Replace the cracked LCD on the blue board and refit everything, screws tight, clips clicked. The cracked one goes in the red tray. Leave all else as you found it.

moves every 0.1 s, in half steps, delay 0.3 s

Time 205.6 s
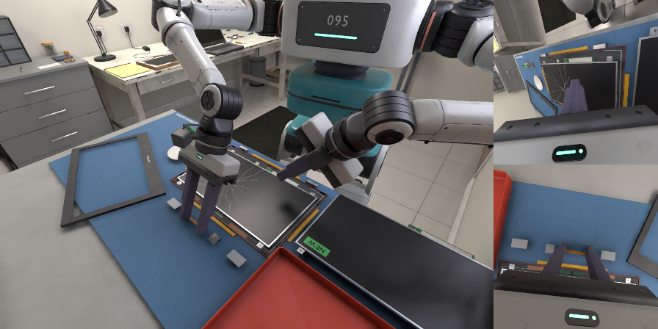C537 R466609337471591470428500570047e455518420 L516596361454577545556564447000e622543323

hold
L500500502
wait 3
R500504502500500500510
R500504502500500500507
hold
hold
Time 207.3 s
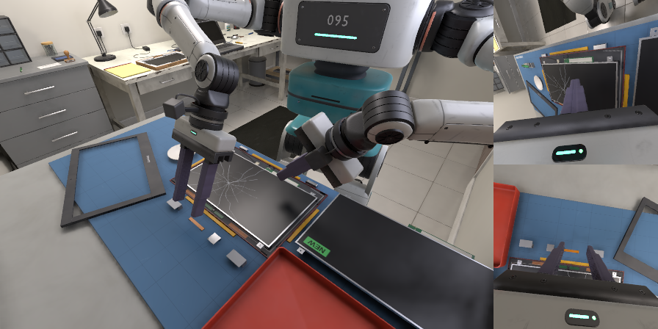C537 R463594343470590469428500569054e451509428 L516595362454576545556565449000e622543323

R449462580 L444484548518474483500e435488499
R449462580 L444484548518474483500e434484502
R450466584 L446486548518474483500e436486505
R452470586506500497500 L447486550518474483500
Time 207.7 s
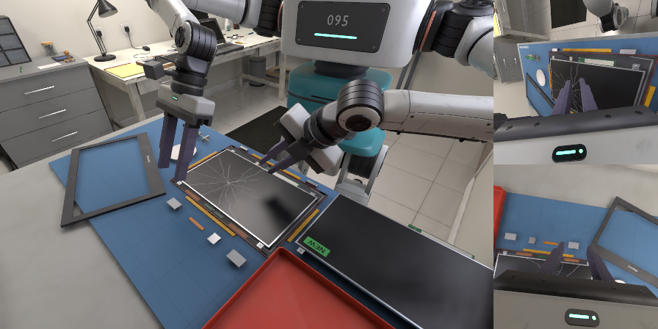C537 R452585360471590469428500569054e443505448 L505592371454576546570563467020e609541323

R454474587509500493482 L447488550518472485500
R454480589512502488500 L447492550518472485500
R459486593518502485500 L449494552520474485500
R463494596523500480500 L451498554520474485500
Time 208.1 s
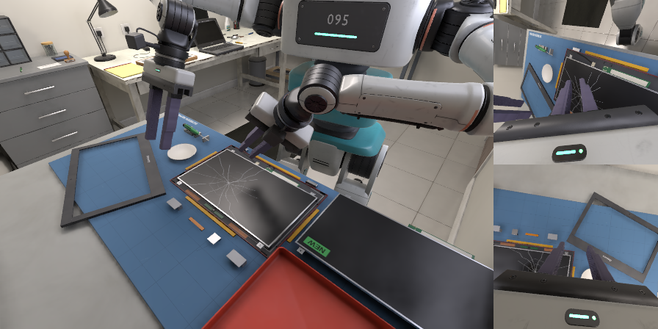C537 R441578379473592471428500569054e440507470 L494590382455575548582556490020e595539324

R467498596525500476500 L453502553518474483500
R469500591527500476500 L453504555518474483500
R473502579523500478500e505502520 L454508557518474485500
R481502561518502485500 L458512559518474485500
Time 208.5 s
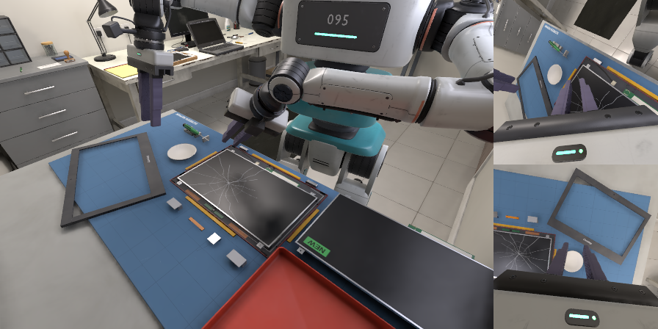C537 R433576400487598486428501569036e441512485 L483589394454574549588545514020e582539329

R488500540513502490500 L458514559518472485500
R494500517 L458516559518472483500e451500535
L458516559520474483500e451504539
L460516560520474485500
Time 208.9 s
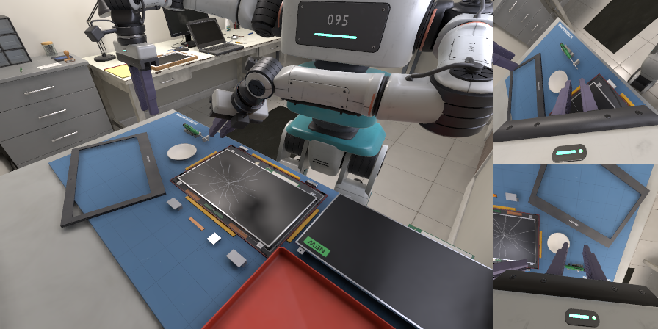C537 R429576413500600499428501570036e442513488 L473591407454573550588530537020e570540336

L460518560518474485500
L458518559516474486500
L463514552514476486500
L472510541513482490500
